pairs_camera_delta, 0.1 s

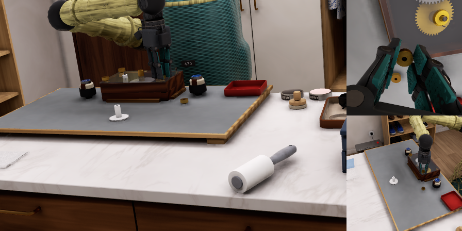R -39 -142 1891, 13 95 29, 78 -27 57, 22. Camera 540, -13 -95 -29

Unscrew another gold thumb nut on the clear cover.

position x=+1 y=+2 z=+1 rotation rx=+0.5 ry=+0.3 rz=+0.4 grip=+13
